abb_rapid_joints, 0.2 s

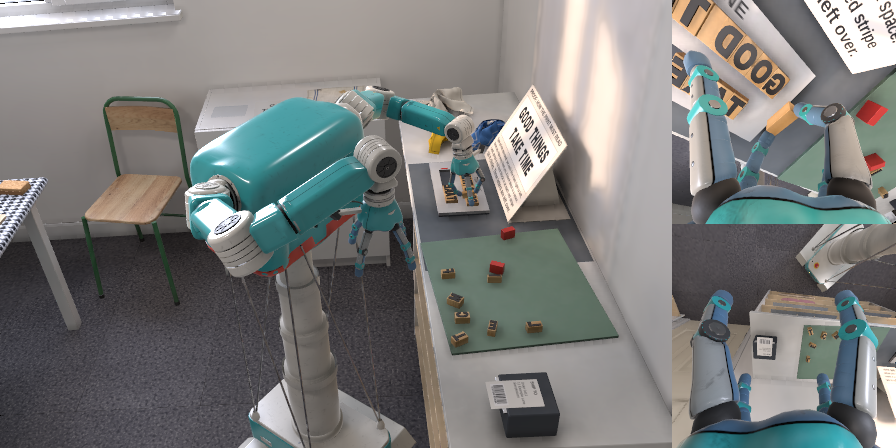R joints 99 53 -60 90 -72 110 154, 446 -182 439, -1 0 -100, 0 100 0, 126, tips 0 -73 123, 72 0 123, 0 72 123, -72 0 123. L joints -39 61 26 118 -115 79 40, 215 573 85, 16 3 -99, 78 61 14, 35, tips 0 24 124, 89 0 114, 0 -24 123, -90 0 114. Torso joints 547. Base. Camera 1110 -1042 1288, -55 60 -58, 77 63 -8
T_ROB_R: MoveAbsJ [99.0,52.5,-59.7,90.4,-71.6,109.9,154.2], vmax, fine, tool0;
T_ROB_R: g_MoveTo 126.1;
T_ROB_R: Set_thumb [0.0,-72.6,123.2];
T_ROB_R: Set_index [72.4,0.0,123.3];
T_ROB_R: Set_middle [0.0,72.4,123.3];
T_ROB_R: Set_ring [-72.4,0.0,123.3];
T_ROB_L: MoveAbsJ [-38.6,60.8,26.0,118.1,-115.5,78.9,40.2], vmax, fine, tool0;
T_ROB_L: g_MoveTo 34.6;
T_ROB_L: Set_thumb [0.0,23.5,123.5];
T_ROB_L: Set_index [89.3,0.0,114.4];
T_ROB_L: Set_middle [0.0,-24.5,122.9];
T_ROB_L: Set_ring [-89.9,0.0,113.9];
Set_torso [546.5];
Set_base [0.0,0.0,0.0];

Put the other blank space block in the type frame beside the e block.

T_ROB_R: MoveAbsJ [98.9,52.6,-59.7,90.5,-71.7,109.8,154.2], vmax, fine, tool0;
T_ROB_L: MoveAbsJ [-48.9,55.6,34.0,115.5,-113.4,74.6,28.7], vmax, fine, tool0;
T_ROB_L: g_MoveTo 19.7;
T_ROB_L: Set_thumb [0.0,20.1,122.5];
T_ROB_L: Set_index [92.8,0.0,110.7];
T_ROB_L: Set_middle [0.0,-20.1,121.5];
T_ROB_L: Set_ring [-92.7,0.0,111.5];
Set_base [0.0,0.1,0.0];
